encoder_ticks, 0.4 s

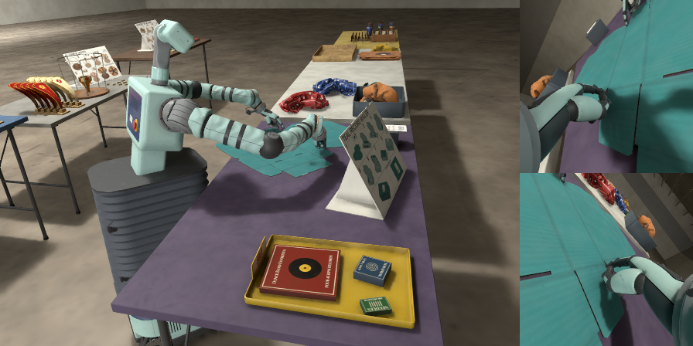R joints 65 52 -46 75 87 -55 10, 676 -211 2, 8 5 -100, 82 56 9, 0, tips 27 66 80, 24 93 102, 4 34 54. L joints 72 55 -61 85 82 -48 22, 645 156 2, 7 -6 -100, -79 61 -9, 0, tips 27 -66 79, 24 -92 102, 5 -34 53. Torso joints 154. Base. Camera -257 -1576 698, 38 82 -43, 89 -45 -6
2784,2635,1524,2907,3034,1417,2164,0,27,66,80,24,93,102,4,34,54,2863,2672,1350,3020,2985,1499,2303,0,27,-66,79,24,-92,102,5,-34,53,154,0,0,2048

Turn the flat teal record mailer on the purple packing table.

2786,2631,1524,2901,3040,1415,2155,0,27,66,79,24,90,102,4,34,54,2875,2649,1352,2963,3014,1500,2259,0,27,-66,79,24,-93,102,5,-34,53,154,0,0,2048
